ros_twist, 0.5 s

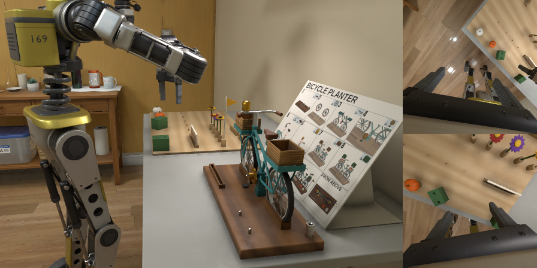R 367 -134 160, 4 0 -100, 8 -100 0, 86. L 354 197 381, 0 0 -100, 0 -100 0, 110. Base. Camera -334 -1144 404, 62 73 -30, 76 -65 1

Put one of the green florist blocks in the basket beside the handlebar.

right_twist: {linear: {x: 0.037, y: 0.204, z: -0.055}, angular: {x: -0.02, y: 0.06, z: 0.19}}
right_gripper: {position: 0.085}
left_twist: {linear: {x: 0.000, y: 0.000, z: 0.000}, angular: {x: 0.00, y: 0.00, z: 0.00}}
left_gripper: {position: 0.110}
cmd_vel: {linear: {x: 0.000, y: 0.000}, angular: {z: 0.000}}
